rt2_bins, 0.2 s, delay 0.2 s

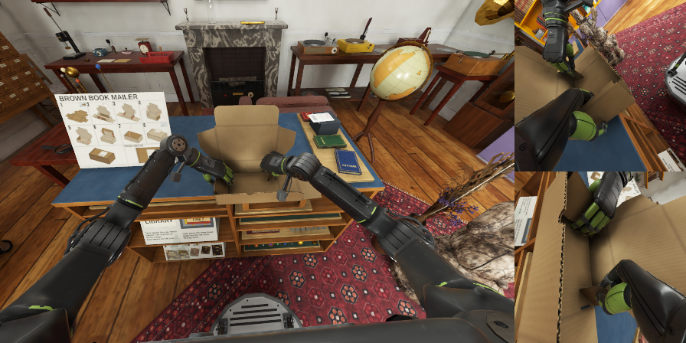R 562 -91 887, 44 -11 -89, 55 82 17, 0, tips 12 42 121, 16 53 126, 6 45 63, -10 43 56, -22 42 51. L 531 118 863, 7 1 -100, 2 100 1, 31, tips 15 -41 123, 21 -88 125, 4 -86 125, -12 -92 121, -27 -87 109. Base. Head -4 47. Camera 103 -5 1393, 68 -5 -73, -7 -100 0

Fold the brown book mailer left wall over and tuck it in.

0 128 128 128 128 128 128 255 128 128 128 128 128 128 128 128 128 128 128 128 128 128 128 128 129 129 128 128 128 214 128 128 128 128 128 128 128 128 128 128 128 128 128 128 128 128 128 128 128 128
